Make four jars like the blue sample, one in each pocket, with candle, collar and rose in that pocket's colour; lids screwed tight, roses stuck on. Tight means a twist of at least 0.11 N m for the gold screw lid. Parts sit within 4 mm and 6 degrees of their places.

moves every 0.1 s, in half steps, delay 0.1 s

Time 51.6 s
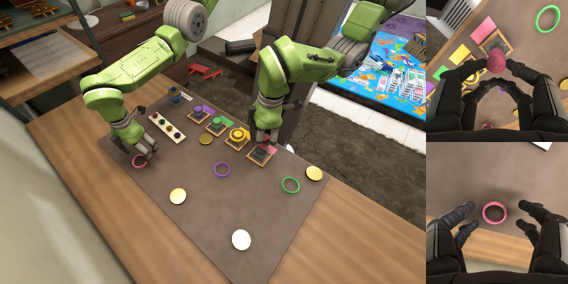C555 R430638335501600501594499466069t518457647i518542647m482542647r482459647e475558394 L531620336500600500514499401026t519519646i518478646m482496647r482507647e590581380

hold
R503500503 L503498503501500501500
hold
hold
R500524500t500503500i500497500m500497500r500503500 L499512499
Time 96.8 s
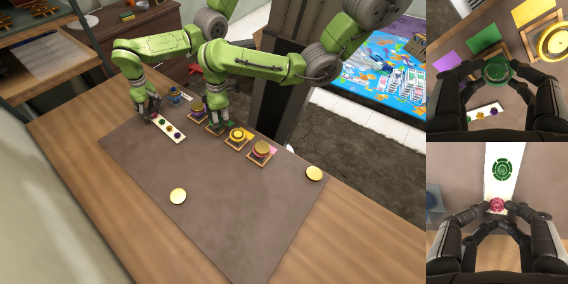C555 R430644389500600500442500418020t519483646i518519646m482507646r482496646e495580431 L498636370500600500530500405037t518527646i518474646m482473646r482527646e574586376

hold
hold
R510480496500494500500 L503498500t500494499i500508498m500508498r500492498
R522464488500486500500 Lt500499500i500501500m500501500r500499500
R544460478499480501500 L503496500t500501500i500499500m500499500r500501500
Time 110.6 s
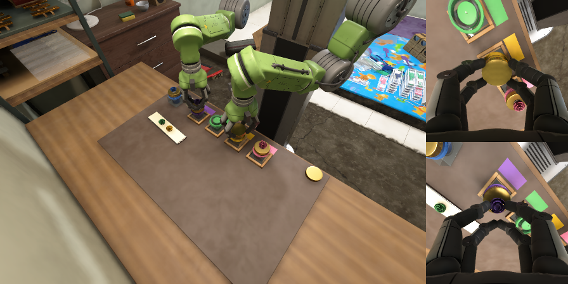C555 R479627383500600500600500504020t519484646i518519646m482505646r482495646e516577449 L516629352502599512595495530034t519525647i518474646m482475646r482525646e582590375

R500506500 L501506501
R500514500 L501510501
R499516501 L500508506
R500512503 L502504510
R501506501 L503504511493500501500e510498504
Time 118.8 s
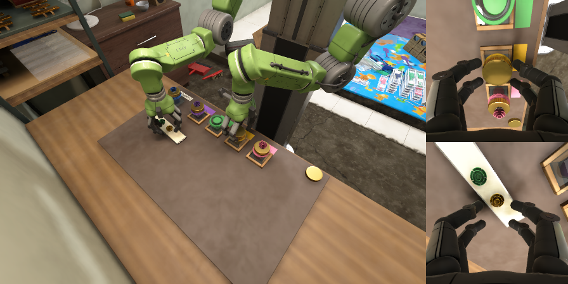C555 R452641364501600500599499517037t519474647i518527646m482525647r482474647e499580425 L517633354500600500572500569043t518529646i518470646m482471646r482529646e586593377

R501522501t500505500i500496500m500494500r500505500 Lt500496500i500504500m500505500r500495500
R501510501t500505500i500496500m500494500r500505500 Lt500496500i500504500m500505500
Rt500505500i500496500m500494500r500505500 Lt500501500i500504500m500500501r500501500
R501500501t500505500i500496500m500494500r500505500 Li500504500m500499500r500501500
Rt500505500i500496500m500494500r500505500 L501500499500508500500t500496499i500505499m500507498r500494499
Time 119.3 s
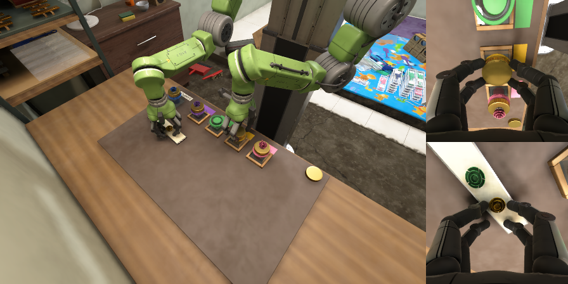C555 R452644364500600500599500517025t519481647i518522646m482517647r482481647e499580425 L516633354500600500572500569039t518528647i518474646m482472647r482528647e586593377

Rt499500500i500496501m500494500r500505500 L503500500500544500500t500488497i500513496m500516495r500484496
Rt500499500i500499501m500494500r500505500 L501500501500582500500t500487497i500516495m500518495r500481495
Ri500501500m500494500r500505500 L501500501500602500500t500487497i500517495m500517495
Rm500494500r500505500 L501500501500608500500t500487496i500519494m500520494r500480494
Rm500494500r500505500 L501500501500608500500t500485495i500522492m500522492r500478492
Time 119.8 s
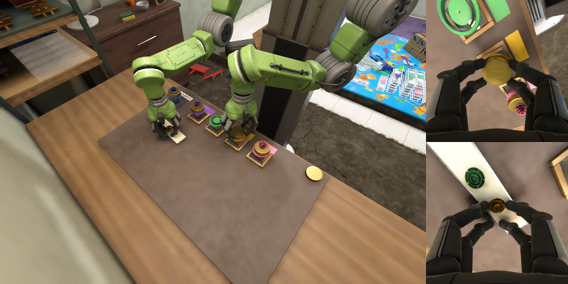C555 R452644364500600500599500517025t519481647i518522647m482508647r482489647e499580425 L516633353500600500600500497034t519525646i518475646m482475646r482525646e587592377

Rr500506500 L501500501500608500500i500523492m500523492r500478492
Rr500506500 L501500501500608500500
Rt500503499i500496499m500495498r500504498 L503500500500608500500
Rt500510497i500486496m500486493r500512494 L503500500500608500500
Rt500516494i500478492m500478488r500520489 L501500501500608500500
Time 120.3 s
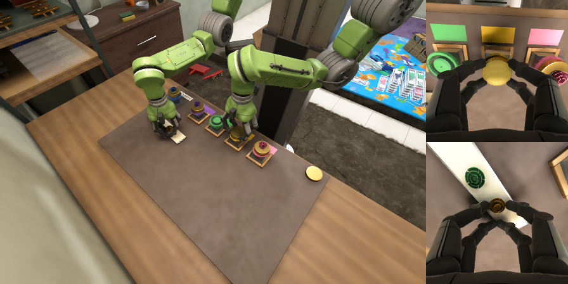C555 R452644364500600500599500517021t519483646i518519646m482504647r482493646e499580425 L516633353500600500553500415033t519524646i518475646m482475646r482525646e587590377

Rt500517493i500477490m500476486r500522487 L501500501500608500500
L503500500500608500500
Rr500522488 L503500500500608500500
Ri500478491 L501500501500608500500
L503500500500608500500
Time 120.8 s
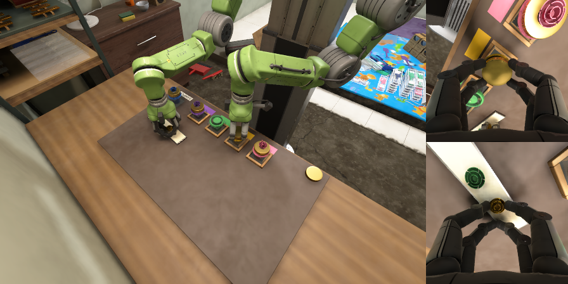C555 R452644364500600500599500517019t519484646i518519646m482504646r482493646e499580425 L516633354500600500459500409033t519524646i518475646m482476646r482525646e588588377

L503500500500608500500
L503500500500606500500
L501500501500606500500
L501500501500608500500
L503500500500608500500t499485495i501521493m501522493r501477492
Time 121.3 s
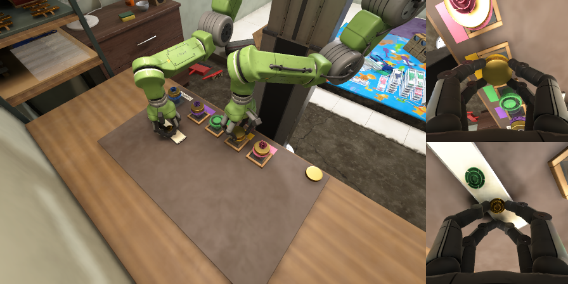C555 R452644364500600500599500517019t519484646i518519646m482504646r482493646e499580425 L517633354500600500402500482033t519524646i518475646m482476646r482525646e588585377

L503500500501608501500i501522492m501522493r501477492
L501500501501608501500
L501500501499608501500
L501500501499608501500
L501500501500608500500i501522492m501522492r501477491
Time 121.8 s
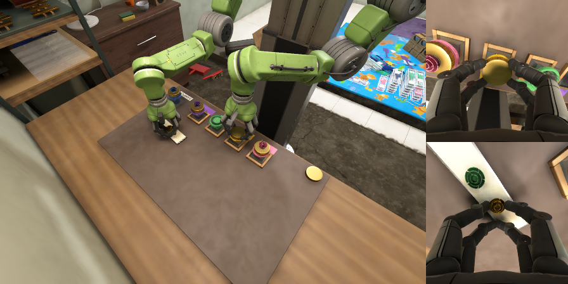C555 R452644364500600500599500517019t519484646i518519646m482504646r482493646e499580425 L516633353500600500424500564033t520524646i518475646m482476646r482525646e589582378

L501500501500610500500t498486495i501522492m501522492r501477491
L500500500500610500500i501521493m501520493r501477492
L501500501500604500500i501523492m501520493r501477492
L500500500500568500500i502523492m502520493r502478492
L501500501500528500500i502523492m502520493r502478492
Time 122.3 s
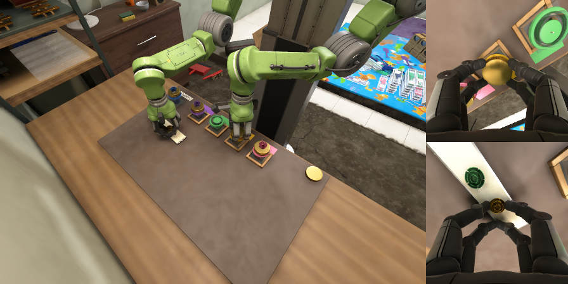C555 R452644364500600500599500517019t519484646i518519646m482504646r482493646e499580425 L517633353500600500499500600033t520524646i518475646m482477646r482525646e589579378

Li502523492m502520493r502478492
Li502523492m502520493r502478492
Lt499489497i501517495m501515496r501483495
Rt500514494i500480492m500479488r500520490 Lt499496499i501506499m501505499r501494499
R503496500t500513495i500481493m500480489r500519491 L501498501t500501500i500499500m500499500r500501500
R510484496i500482494m500481490r500518491 Lt499501500m500499500r500501500
R520470486t500512495i500483494 Lt499502500i500499500m500499500r500501500
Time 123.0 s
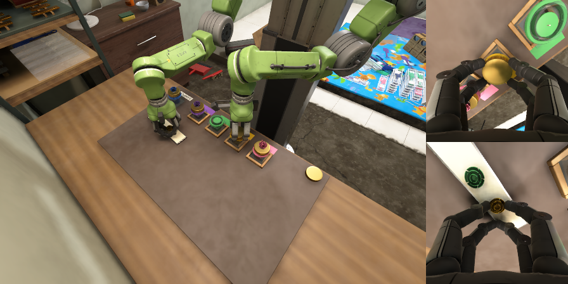C555 R453642363500600500599500517020t519484646i518519646m482504646r482493646e499580425 L517633353500600500500500600038t521526646i518472646m482474646r482527646e589579378

R536466471m500482490r500517491 Lt499502500i500499500m500499500r500501500
R552466458 L500496500500500500500t499505500i500495500m500494500r500505500
R560470453i500483494m500482491r500517492 L503478494500488500500t499513500i500488500m500486500r500513500
R562470451500500500500 L505458483500476500500t499512500m500486500
R562472451 L515454459500466500500m500491500
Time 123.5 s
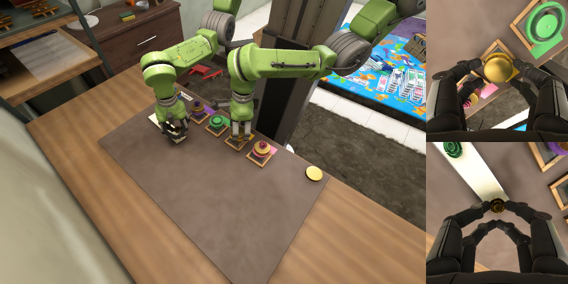C555 R467634352500600500599500517020t519484646i518519646m482503647r482493646e501578421 L517627351500600500489500599061t519539646i518462646m482461646r482538647e589577378

R562472451 L525462437500462500500m500497500r500503500
R563472450 L532474425500460500500
R565472451 L536484420500460500500
R563474450 L542494418499460499500
R563476450 L547500420499460499500
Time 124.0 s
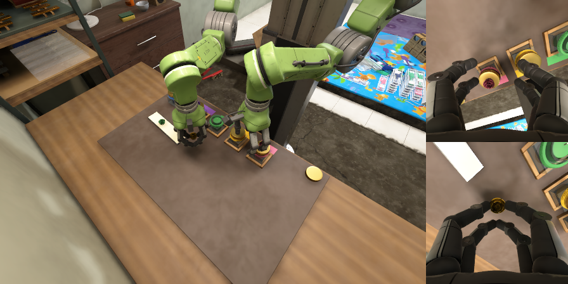C555 R483627338500600500599500517020t519484646i518519646m482503647r482493646e504575413 L526623330500600501454499589064t519540646i518460646m482460646r482540647e586575377

R563478450 L550506423497460500500
R563480453 L553510426497460500500
R555486458 L554514430499460499500
R543492467 L559518434499460499500
R525496483 L562522437499460499500
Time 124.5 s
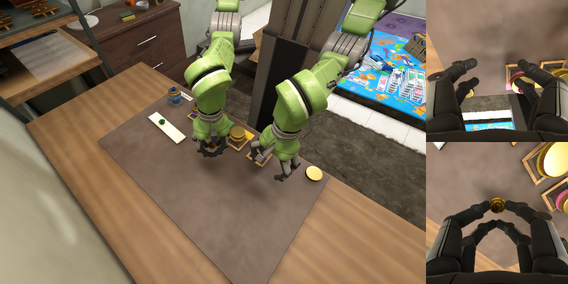C555 R497623327500600500599500517020t519484646i518519646m482503647r482493646e507572403 L541626311499600501425499566064t519540646i518460646m482460646r482540647e584577374

L562526440499460499500
R500500503 L563532444499460499500
L562536451497460497500
L553538463497460497500
Rt500511496m500483491r500516492 L539534474499456499500
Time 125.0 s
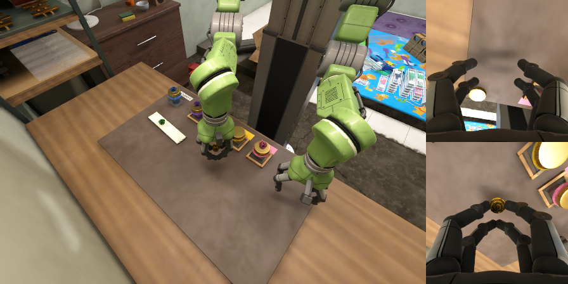C555 R497623327500600500599500517020t519484646i518519646m482503647r482493646e507572402 L556636297500600501406500535064t519540646i518460646m482460646r482540647e583580369

L521520487499432499500
L507506496499408499500
L499500501499396499500
L497498503499392499500
L499498504499392499500
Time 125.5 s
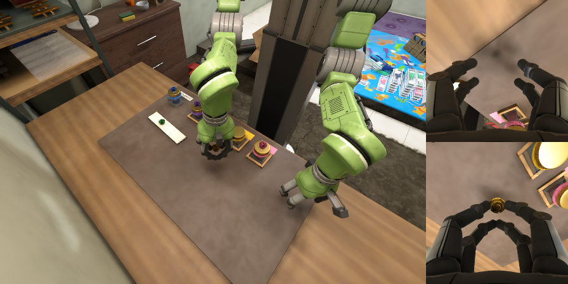C555 R497623327500600500599500517020t519483646i518519646m482503647r482493646e507572402 L558638296500600500408500460064t519540646i518460646m482460646r482540647e583583368

L500498503500392500500
L500498503500392500500
L500498503500390500500
L500498503499392499500
L500500503500392500500
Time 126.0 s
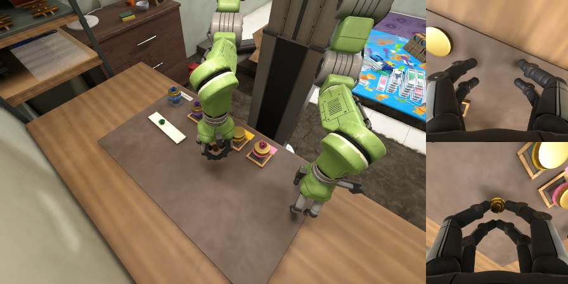C555 R497623327500600500599500517020t519483646i518519646m482503647r482493646e507572402 L558638296500600500483500401064t519540646i518460646m482460646r482540647e583586368

L499498501500392500500
L500498503500392500500
L500498503500392500500
L500498503500398500500
L500498503500434500500
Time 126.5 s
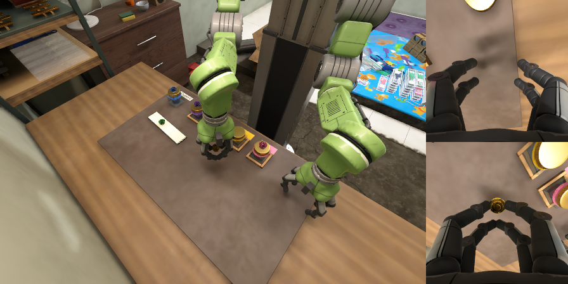C555 R497623327500600500599500517020t519483646i518519646m482503647r482493646e507572402 L558638296500600500576500435064t519540646i518460646m482460646r482540647e583588368

hold
L500500503
hold
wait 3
R499498504 L499496504
hold
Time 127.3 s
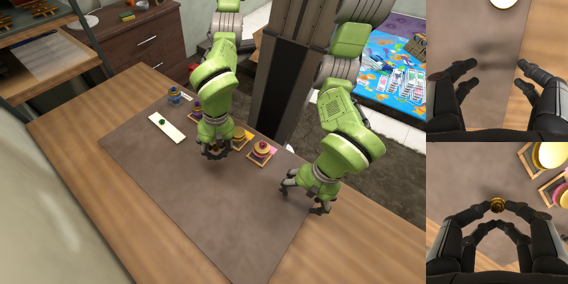C555 R497623327500600500599500517020t519483646i518519646m482503647r482493646e507572402 L558638296500600500579500438064t519540646i518460646m482460646r482540647e583588368

hold
hold
B496500500
B484500500
B468500500
B454500500
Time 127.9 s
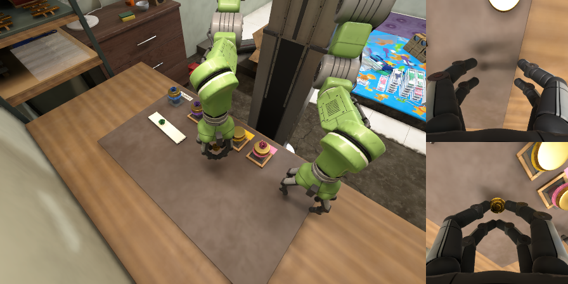C555 R499624329501600501599499517020t519483646i518519646m482503647r482493646e512572408 L559638298500600501579500438064t519540646i518460646m482460646r482540647e588588373

L509492511 B448500500
B449500500
B457500500
R490506493 B471500500
hold
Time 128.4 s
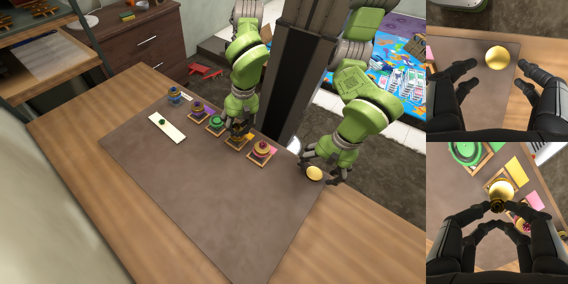C555 R518622350499600499599501517020t519483646i518519646m482503647r482493646e527572425 L578637319499600499579500438064t519540646i518460646m482460646r482540647e603588390

hold
hold
hold
hold
hold
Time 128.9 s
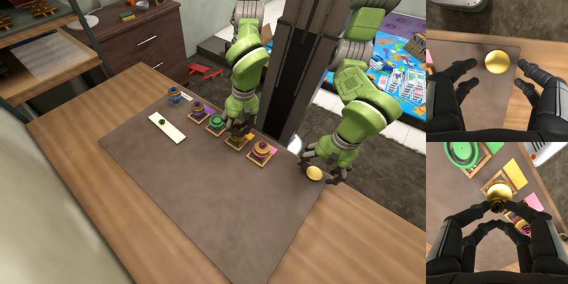C555 R516624348500600500599499517020t519483646i518519646m482503647r482493646e527572425 L576638318500600500579500438064t519540646i518460646m482460646r482540647e603588390

hold
hold
hold
hold
hold
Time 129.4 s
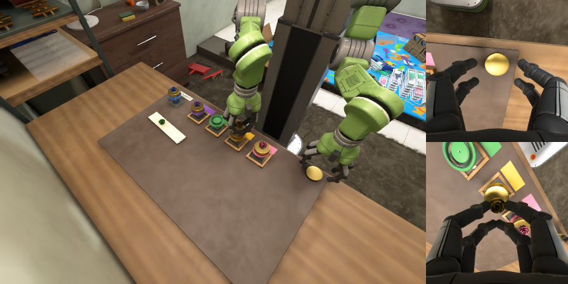C555 R517624349500600500599500517020t519483646i518519646m482503647r482493646e527572425 L577637318500600500579500438064t519540646i518460646m482460646r482540647e603588390

hold
hold
hold
hold
hold
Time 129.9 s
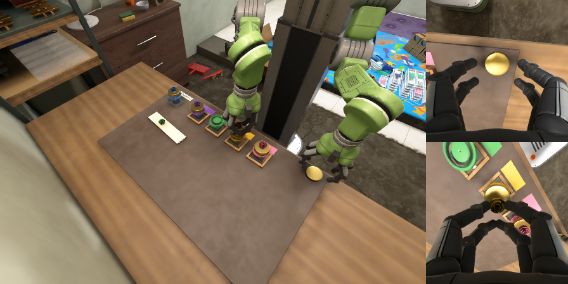C555 R517623349500600500599500517020t519483646i518519646m482503647r482493646e527572425 L577637319500600500579500438064t519540646i518460646m482460646r482540647e603588390

R499514501 L499526501t499495500i500505500m500505500r500495500
R499528501 L500548503
R500528503 L500544503t500495500i500505500m500505500r500495500
R500520503 L500524500t500496500i500505500m500505500r500495500
R500514503 L500510503t500496500i500505500m500505500r500495500
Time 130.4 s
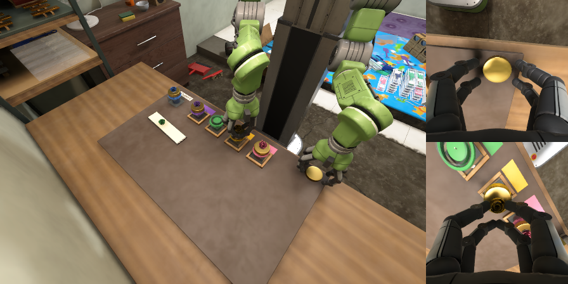C555 R517628349500600500599500517020t519483646i518519646m482503647r482493646e527574425 L577645318500600500579500438054t518535646i518465646m482465646r482535647e603590391

R500510503 Lt500496500i500505500m500505500r500495500
L500498503t500496500i500505500m500505500r500495500
R500502503 Lt500496500i500505500m500505500r500495500
Lt500496500i500505500m500505500r500495500
Lt500496500i500505500m500505500r500495500
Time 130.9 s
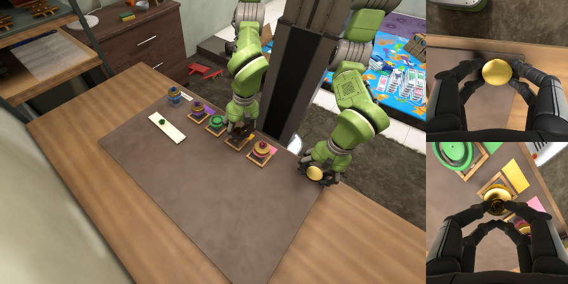C555 R517630349500600500599500517020t519483646i518519646m482503647r482493646e527574425 L577646318500600500579500438040t518528646i518473647m482473647r482527647e603590391

Lt500496500i500499500m500505500r500499500
Lt500498500i500504499m500503499r500496499
Lt500494498i500511497m500510497r500489497
Lt500490497i500518495m500516495r500483495
Rt500508497i500487496m500487493r500513494 Lt500489497i500517495m500517495r500483495
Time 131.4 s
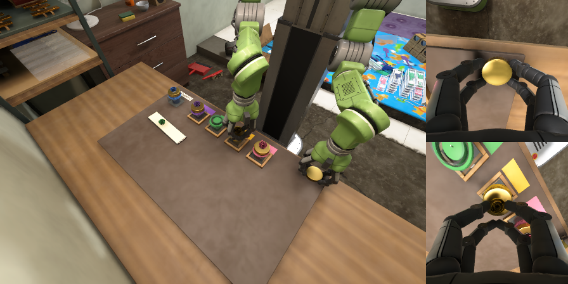C555 R517630349500600500599500517020t519483646i518519646m482503647r482493646e527574425 L577646318500600500579500438036t519526646i518474646m482475646r482526646e603590391

Rt500503499i500496499m500495498r500504498
Rt500499500i500501500m500501500r500499500 L499494501500498500500m500515495
R500500503t500499500i500501500m500501500r500499500 L494472506501492499500
Rt500498500i500501500m500502500r500499500 L486448511501484499500
Rt500498500i500502500m500502500r500498500 L466434523501476499500
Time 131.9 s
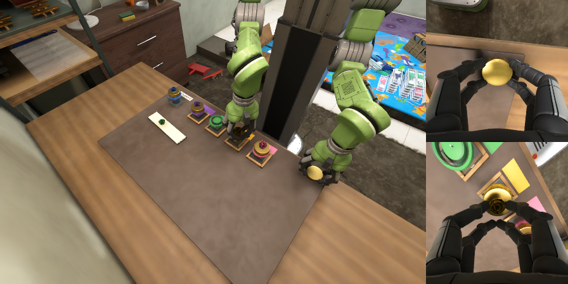C555 R517630349500600500599500517024t519481646i518521646m482506647r482491647e527574425 L576641319500600501582500443035t519526646i518475646m482476646r482525646e603589391

R499494504t500494500i500506500m500507500r500493500 L445432536503472500500
R494470506t500489500i500513500m500517500r500483500 L426440548504472499500
R485446507t500488500i500513500m500522500r500482500 L417450553504470499500
R454444516t500493500i500507500e494490497 L412458556504470499500e480480492
R421458526t500499500i500501500 L410466558506470500500
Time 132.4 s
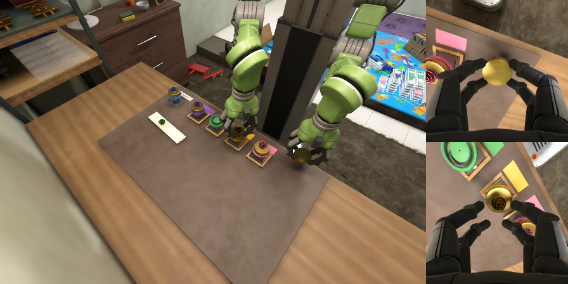C555 R515623350500600500599500517048t519469646i518533646m482524647r482475647e526572426 L560627329501600503593500464035t519526646i518475646m482476646r482525646e599585390

R401480532i500497500r500497500 L409472559506470500500
R394502537i500496500 L409478559504470499500
R392516537 L407482560504472499500
R392524537 L407486560503472500500
R394528537 L406490559503470500500
